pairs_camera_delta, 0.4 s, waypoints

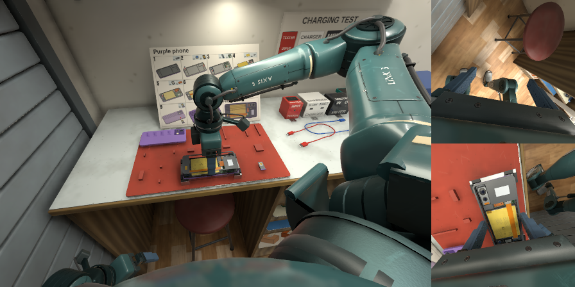R -17 48 508, 0 75 66, 14 65 -74, 72. L -219 368 490, 24 48 84, 72 -67 18, 110. Base. Head -37 42. Camera 1289, 0 -75 -67

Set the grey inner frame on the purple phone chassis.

R: position x=+0 y=+5 z=+6 rotation rx=+0.0 ry=-0.4 rz=-0.4 grip=-2 | base forward=+0 left=+0 turn_left=+0.0 | head pan=+0.1 tilt=+0.0
